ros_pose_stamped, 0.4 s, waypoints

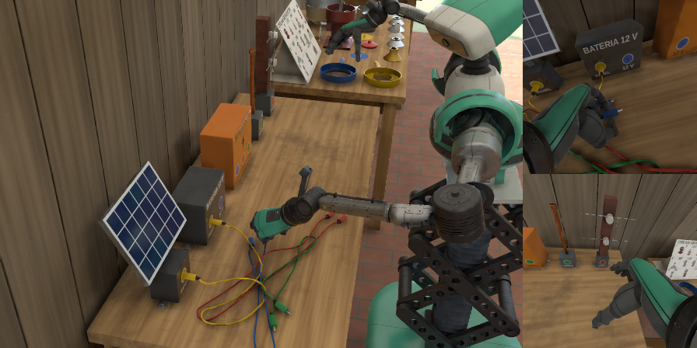R 425 -402 1083, 19 39 -90, 91 -42 0, 96, tips 15 -12 123, 21 106 124, 4 106 125, -13 107 122, -28 104 102. L 519 334 858, 4 -40 -92, -99 -11 1, 3, tips 18 -34 106, 18 -59 108, 7 -45 62, -10 -43 56, -22 -41 51. Base. Camera 278 1527 1807, 18 -83 -53, -98 -22 0
right_pose: {position: {x: 0.4249, y: -0.4024, z: 1.0831}, orientation: {x: -0.822, y: -0.524, z: -0.189, w: 0.118}}
right_gripper: {position: 0.0960}
right_thumb: {thumb_x: 0.0149, thumb_y: -0.0120, thumb_z: 0.1231}
right_index: {index_x: 0.0211, index_y: 0.1056, index_z: 0.1242}
right_middle: {middle_x: 0.0040, middle_y: 0.1063, middle_z: 0.1253}
right_ring: {ring_x: -0.0125, ring_y: 0.1067, ring_z: 0.1216}
right_little: {little_x: -0.0282, little_y: 0.1044, little_z: 0.1022}
left_pose: {position: {x: 0.5187, y: 0.3339, z: 0.8577}, orientation: {x: 0.730, y: -0.652, z: 0.150, w: 0.141}}
left_gripper: {position: 0.0029}
left_thumb: {thumb_x: 0.0180, thumb_y: -0.0338, thumb_z: 0.1059}
left_index: {index_x: 0.0184, index_y: -0.0585, index_z: 0.1080}
left_middle: {middle_x: 0.0066, middle_y: -0.0449, middle_z: 0.0625}
left_ring: {ring_x: -0.0100, ring_y: -0.0430, ring_z: 0.0559}
left_little: {little_x: -0.0216, little_y: -0.0414, little_z: 0.0509}
base: {forward: 0.0000, left: 0.0000, turn_left: 0.000}

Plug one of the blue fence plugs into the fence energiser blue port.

right_pose: {position: {x: 0.4249, y: -0.4025, z: 1.0831}, orientation: {x: -0.822, y: -0.524, z: -0.189, w: 0.118}}
left_pose: {position: {x: 0.5336, y: 0.2814, z: 0.8766}, orientation: {x: 0.821, y: -0.534, z: 0.151, w: 0.136}}
left_gripper: {position: 0.0000}
left_thumb: {thumb_x: 0.0182, thumb_y: -0.0380, thumb_z: 0.1037}
left_index: {index_x: 0.0194, index_y: -0.0525, index_z: 0.1040}
left_middle: {middle_x: 0.0066, middle_y: -0.0447, middle_z: 0.0631}
left_ring: {ring_x: -0.0101, ring_y: -0.0433, ring_z: 0.0557}
left_little: {little_x: -0.0212, little_y: -0.0414, little_z: 0.0509}
base: {forward: 0.0001, left: -0.0001, turn_left: 0.000}
